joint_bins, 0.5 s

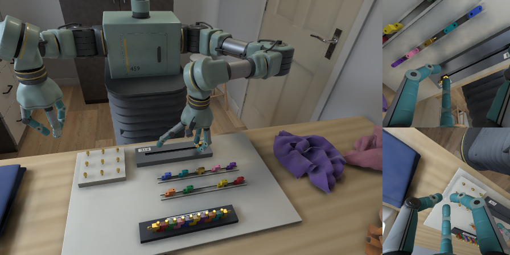R joints 104 57 -82 115 -122 131 104, 417 -285 165, 0 0 -100, 1 100 0, 18, tips 0 -17 146, 14 9 146, -14 9 146. L joints 97 30 -91 109 -118 109 -47, 455 103 77, 0 0 -100, -2 -100 0, 86, tips 0 111 126, 18 -10 147, -18 -10 147. Torso joints 245. Base. Camera 987 -83 584, -75 24 -62, 26 96 6

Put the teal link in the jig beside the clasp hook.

128 128 128 129 128 128 129 33 128 128 128 128 128 128 128 128 128 125 97 121 73 129 121 107 154 128 128 128 128 128 128 128 128 128 128 128 128 128
